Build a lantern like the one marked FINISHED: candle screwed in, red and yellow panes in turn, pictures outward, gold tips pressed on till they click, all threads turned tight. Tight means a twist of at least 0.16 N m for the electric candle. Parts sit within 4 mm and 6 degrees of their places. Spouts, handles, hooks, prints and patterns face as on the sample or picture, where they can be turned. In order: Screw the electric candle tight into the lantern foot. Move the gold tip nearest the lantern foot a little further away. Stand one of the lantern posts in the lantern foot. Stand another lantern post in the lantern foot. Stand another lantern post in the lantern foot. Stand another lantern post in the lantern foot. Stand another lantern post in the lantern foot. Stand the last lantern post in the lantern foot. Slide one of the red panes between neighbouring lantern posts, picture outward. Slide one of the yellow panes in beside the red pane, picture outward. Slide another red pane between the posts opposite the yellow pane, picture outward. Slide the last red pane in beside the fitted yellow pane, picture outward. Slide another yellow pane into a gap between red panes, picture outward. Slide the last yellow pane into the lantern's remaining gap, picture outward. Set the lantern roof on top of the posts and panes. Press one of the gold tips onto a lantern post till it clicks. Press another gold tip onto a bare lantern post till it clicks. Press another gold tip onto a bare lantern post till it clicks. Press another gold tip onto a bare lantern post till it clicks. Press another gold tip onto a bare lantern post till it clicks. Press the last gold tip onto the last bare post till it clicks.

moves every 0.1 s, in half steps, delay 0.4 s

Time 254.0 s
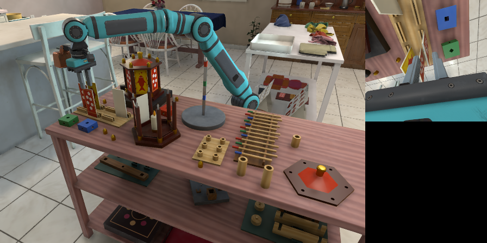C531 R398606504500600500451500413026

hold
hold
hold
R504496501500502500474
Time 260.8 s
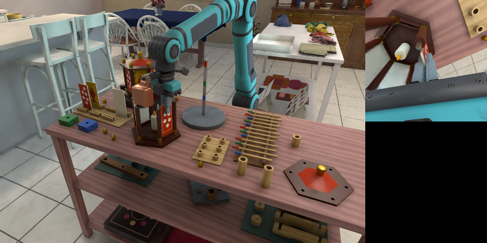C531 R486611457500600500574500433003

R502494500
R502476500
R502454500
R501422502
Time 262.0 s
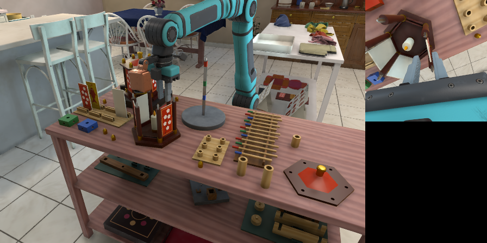C531 R484596459500600500577500437026

R412502559506454499500
R412502559506452499500
R412502559506452499500
R412502559506452499500
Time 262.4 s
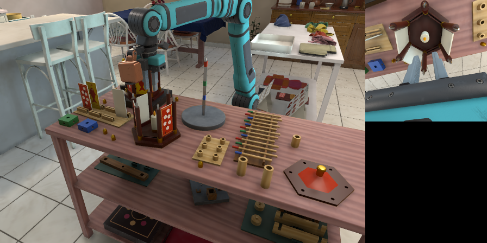C531 R470592467502600503590500457026

R412504559506454499500
R412502559506454501500
R412504559506454501500
R410502558506452501500
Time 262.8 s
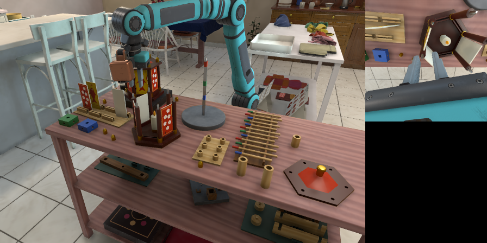C531 R456592476501600506598500483026

R410502558506452501500
R410502558506452501500
R412502559505452503500
R412500559505454503500
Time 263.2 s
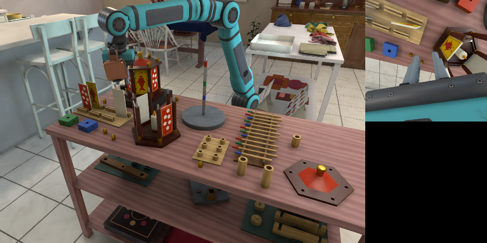C531 R440593486499600509600500509026

R412502557505454503500
R410502556505454503500
R410502556505452505500
R408502558505452505500
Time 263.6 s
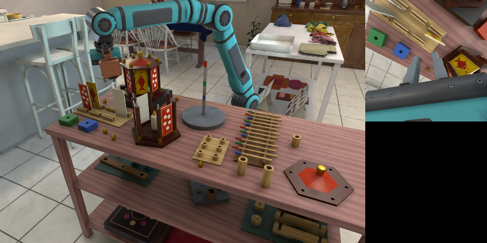C531 R425594495496599512593500536026

R410502556505452505500
R410508556505454505500
R415516553505456505500
R432528543503466505500
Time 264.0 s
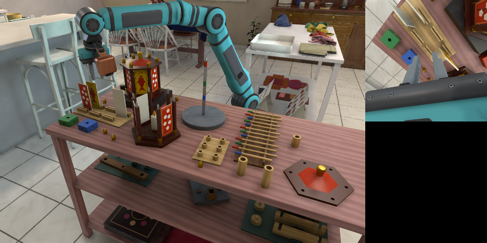C531 R410595504491599513580500560026

R453538532503476505500
R475532517501486502500
R492516508
hold
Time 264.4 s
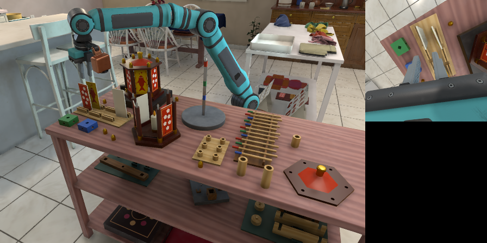C531 R395597513485598512561500579026

hold
hold
R502496500498510500500
R504496501497522497500
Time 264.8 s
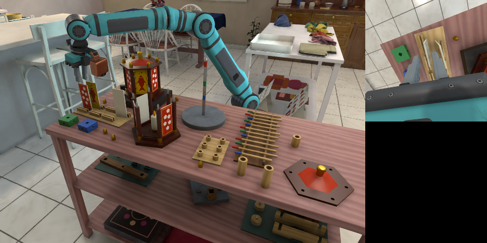C531 R388602517482598511552500586026

R504494501495534495500
R506494501496542493500
R506494501494546492500
R506494501493548494500
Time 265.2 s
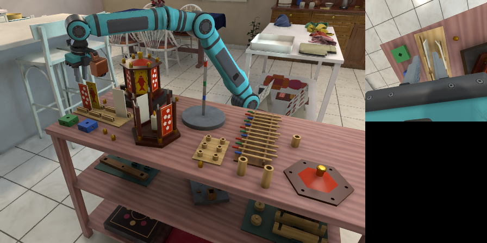C531 R388602517483598511554500584026

R506494501493548494500
R506492501493548496500
R504494499491548496500
R504494499491546496500
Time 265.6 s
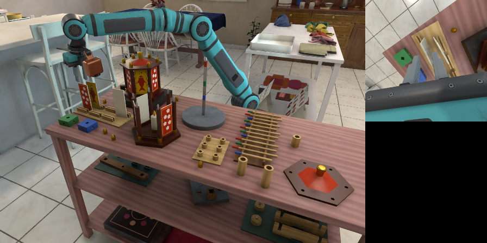C531 R389602517489599511572500569026

R504494499491546496500
R504494499491546496500
R506494499490548498500
R504492499490548498500
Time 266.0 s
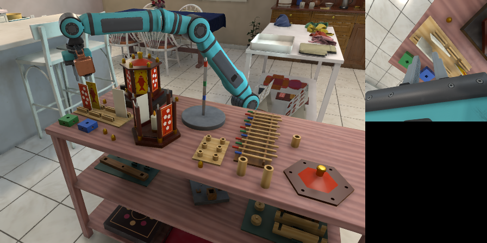C531 R389601517495599509588500547026

R504492499490548500500
R502492499490546500500
R502494499490546500500
R502492499491546502500
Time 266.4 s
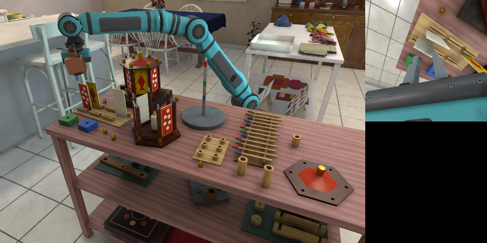C531 R389601517499600505598500522026

R502494499491548502500
R502492499491548502500
R502494500489548502500
R502494500491548504500
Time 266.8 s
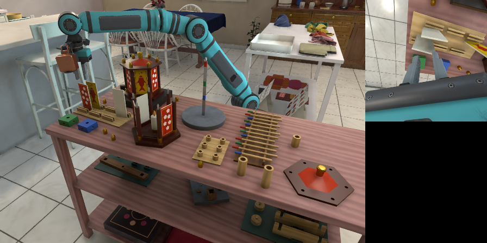C531 R389600516500600499600500495026

R502494500491546504500
R500492498490546506500
R500492498490546506500
R500492500492548506500
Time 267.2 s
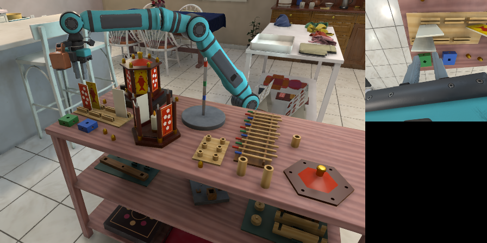C531 R389600516498600494595500468026

R500492500492548506500
R500494500494548507500
R500492500494546509500
R502492500494546509500
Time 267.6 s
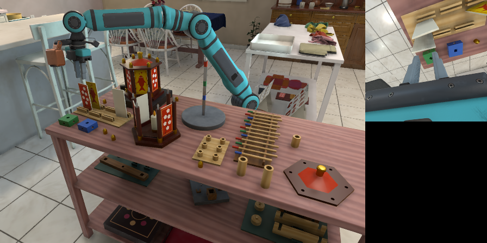C531 R389599516493599490583500444026

R500492502494546509500
R500492502494548509500
R499492504496548509500
R500492502496548509500
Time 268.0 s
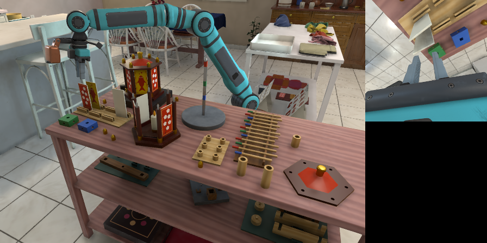C531 R389599516487599489564500423026

R499492504498548510500
R499494504498546510500
R499492504498546510500
R501492504500546510500
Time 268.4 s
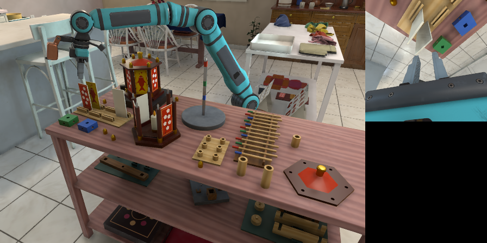C531 R388598516479597491541500409026

R501492504500548510500
R501492504502548511500
R501492504502548511500
R501492506502548511500
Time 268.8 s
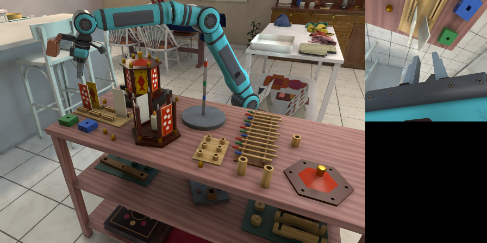C531 R388597516473596495515500401026

R501492506502546511500
R501492506502546509500
R503498505504546509500
R503510505504544507500
